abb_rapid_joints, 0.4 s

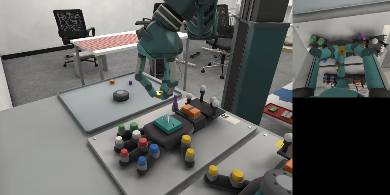R joints -78 25 98 -39 -104 -125, 235 414 119, 1 -1 -100, -99 -12 0, 17, tips 0 -15 152, 16 9 152, -14 8 152. Torso joints 717. Base. Camera 211 845 332, 12 -88 -47, -99 -12 -3
MoveAbsJ [-78.4,25.1,97.6,-39.4,-104.3,-124.8], vmax, fine, tool0;
g_MoveTo 17.2;
Set_thumb [0.0,-15.3,151.8];
Set_index [16.2,9.4,151.9];
Set_middle [-14.4,8.3,152.0];
Set_torso [717.0];
Set_base [0.0,0.0,0.0];

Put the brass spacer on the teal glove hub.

MoveAbsJ [-82.0,29.9,88.5,-39.2,-102.0,-120.1], vmax, fine, tool0;
g_MoveTo 2.6;
Set_thumb [0.0,-5.6,147.1];
Set_index [2.1,0.9,144.9];
Set_middle [-1.3,2.2,145.7];
